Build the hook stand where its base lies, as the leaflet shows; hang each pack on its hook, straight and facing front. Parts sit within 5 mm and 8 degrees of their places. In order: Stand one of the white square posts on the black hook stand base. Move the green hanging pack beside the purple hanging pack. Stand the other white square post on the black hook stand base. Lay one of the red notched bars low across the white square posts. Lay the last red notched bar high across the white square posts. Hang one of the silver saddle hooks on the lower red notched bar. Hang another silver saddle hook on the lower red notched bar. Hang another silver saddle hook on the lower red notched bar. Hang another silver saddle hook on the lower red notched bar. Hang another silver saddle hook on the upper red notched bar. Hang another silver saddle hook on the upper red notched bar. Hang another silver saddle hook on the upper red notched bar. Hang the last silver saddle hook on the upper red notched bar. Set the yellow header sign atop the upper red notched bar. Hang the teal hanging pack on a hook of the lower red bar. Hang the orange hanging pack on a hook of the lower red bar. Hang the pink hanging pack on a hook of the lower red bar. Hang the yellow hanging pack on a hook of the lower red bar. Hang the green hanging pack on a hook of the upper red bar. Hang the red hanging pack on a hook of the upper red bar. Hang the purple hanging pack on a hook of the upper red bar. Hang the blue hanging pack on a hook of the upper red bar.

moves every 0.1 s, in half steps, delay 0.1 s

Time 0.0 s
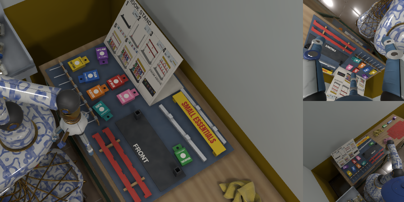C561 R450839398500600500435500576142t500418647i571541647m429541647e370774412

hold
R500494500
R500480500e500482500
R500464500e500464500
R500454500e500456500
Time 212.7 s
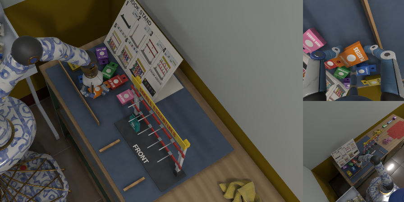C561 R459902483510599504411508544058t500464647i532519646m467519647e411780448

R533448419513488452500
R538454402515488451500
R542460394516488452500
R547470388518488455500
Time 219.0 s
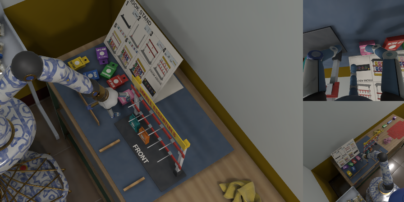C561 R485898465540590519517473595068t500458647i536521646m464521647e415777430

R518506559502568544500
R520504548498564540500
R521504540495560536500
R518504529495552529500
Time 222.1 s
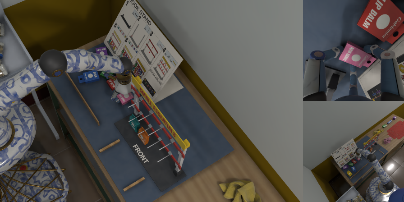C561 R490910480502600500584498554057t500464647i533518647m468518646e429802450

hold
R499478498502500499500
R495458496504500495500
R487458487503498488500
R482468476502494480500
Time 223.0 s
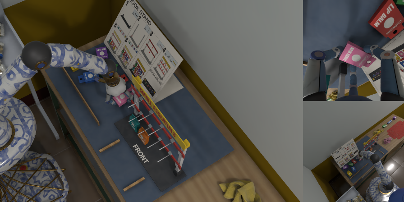C561 R485901472524597502577479560057t500464647i532518647m468518646e416784446

R468488393502478458500m507498499
R477490386508480461500
R493490381514484466500
R508490374521486468500
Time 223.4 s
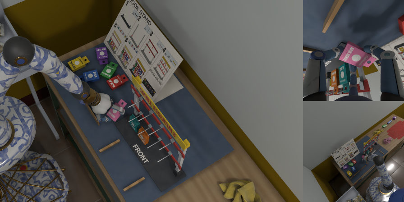C561 R479898450551585510558457570057t500464647i533518647m469518647e407774441

R523488376532490473500
R535488376540494476500
R552488381547500479500i493498498
R561490386551504481500e547564382
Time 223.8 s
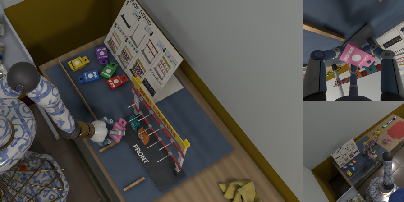C561 R483895424566569531541433562057t500464647i533518647m469518647e415776415

R569492400552506482500
R572494416549508482500
R566496441541508481500
R556498464531506481500
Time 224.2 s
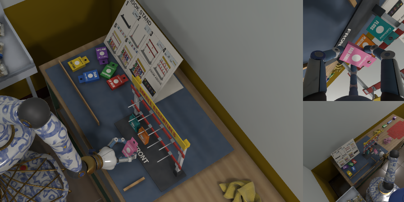C561 R497893404575545549533411531057t500464647i532519646m469518647e424791393

R538498483519506488500
R518500494508504494500
R506500498
hold
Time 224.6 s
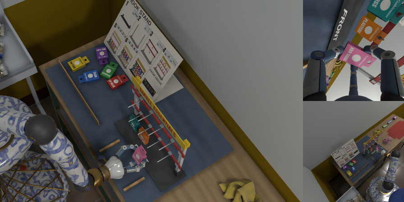C561 R505892399580530552525405516057t500464647i532519646m469518647e427800385

hold
hold
hold
R506502505
R513504510
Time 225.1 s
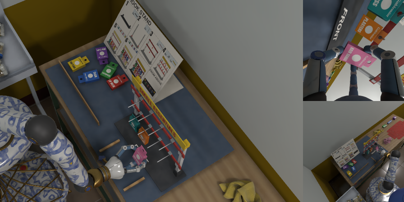C561 R506892398580530552525405516057t500464647i532519646m469518647e427800385

R517504512
R517502512
R519502515
R521502517
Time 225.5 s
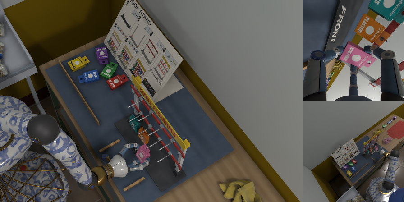C561 R509893401580530552525405516057t500464647i532519646m469518647e429801387

R524502517
R525502516499500498500
R522504516
R517504512
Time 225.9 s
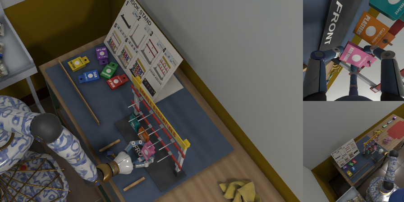C561 R514894405580529552524404517057t500464647i532519646m469518647e430803389

R508504507
hold
hold
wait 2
Rt500502499i496499499m503499499
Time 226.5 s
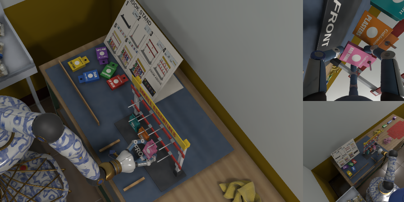C561 R516894406580529552524404517057t500464647i532519646m469518647e432804389

R500502500t500501500i499500500m501500500
R500504500t500499500i501500500m499500500
R500504500t500498500i502501500m499501500
Rt500497500i502501500m498501500
R500502500t500496500i502501500m498501500
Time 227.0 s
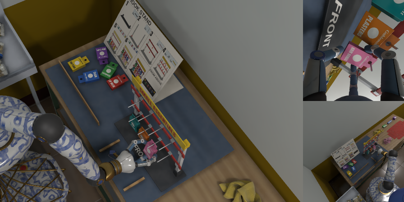C561 R516895406580529552524404517061t500463647i534520647m467519647e432805389

Ri502501500m498501500
Rt500497500i501500500m498501500
hold
Rt500499500
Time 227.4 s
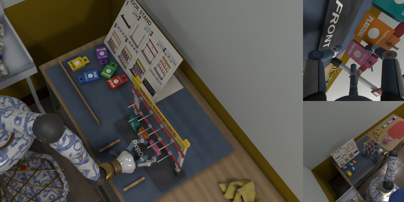C561 R516895406580529552524404517066t500460646i536520647m465520647e432805389

hold
R499498498
R485494491
R470488481t500499500i500501500m499500500
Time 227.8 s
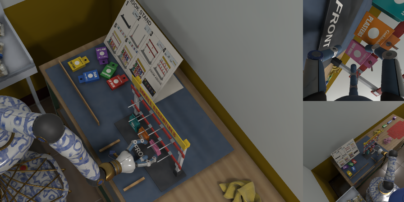C561 R516895406580530552524404517066t500459646i536520647m465521647e432805389

R459484484500498503500
R455486497496498505500
R449488522489500511500
R443488550484500518500
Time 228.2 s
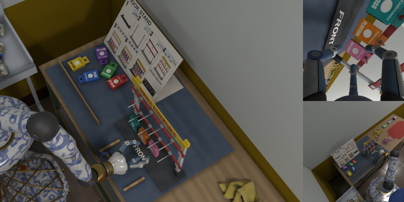C561 R507893404579533551527406519067t500458646i536521647m464521647e428799388

R435488579477498526500
R428490599473498531500
R424490610472500532500
R423492613472500532500
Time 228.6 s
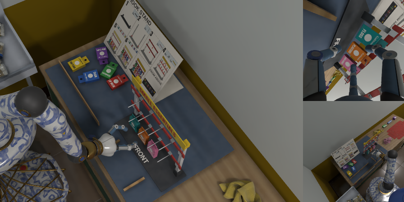C561 R492891421571555544544417534067t500458646i536521647m464521647e421783402

R423496616473500534500
R424498617473502534500
R427500615475502532500
R430500615476502531500
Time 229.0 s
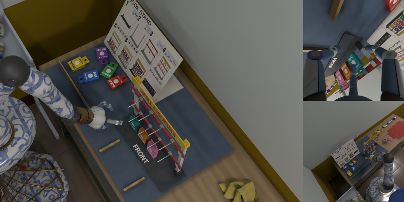C561 R476891445556577530561437547067t500458646i536521647m464521647e407770421

R433502613478502530500
R433504616479502532500
R433506618480502533500
R433508618479504534500
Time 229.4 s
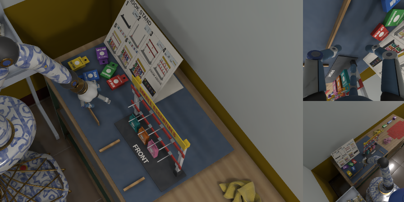C561 R461892469538591516574460554067t500458646i536521647m464521647e397767436

R435512619480504536500
R437512620481502535500e533540555
R439514616484502535500
R442516611484502535500
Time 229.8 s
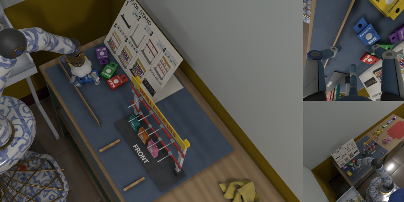C561 R447894494514599501582488556067t500458646i536521647m464521647e400773449

R445518609485502532500
R449520603489502529500
R456520587495502519500
R467520569499502511500
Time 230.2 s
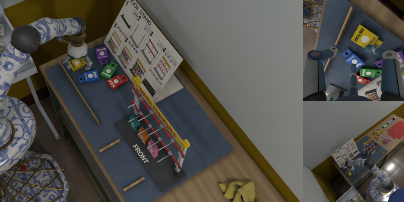C561 R435898517491599491583512554067t500458646i536521647m464521647e407786463

R481512540501500507500
R494504515
R501500502
hold
